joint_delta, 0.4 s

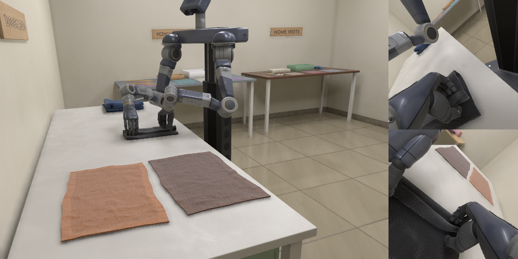R joints 9 26 -23 81 37 -78 -50, 515 -55 832, 5 -2 -100, 43 90 0, 35, tips 15 22 124, 21 72 125, 4 72 125, -12 73 121, -28 74 109. L joints 40 31 -74 95 66 -92 -72, 342 34 834, 0 0 -100, 43 90 0, 36, tips 15 -21 124, 21 -72 126, 4 -73 125, -12 -73 122, -27 -75 109. Torso joints 600. Base. Camera 1406 1271 1301, -68 -67 -28, -69 72 -3

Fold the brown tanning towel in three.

R460533492459493525533501t500499500i500501500m500500500r500500500l500500500 L528512511482516480461499t500500500i500500500m500499500r499500501l499501500 B500500500
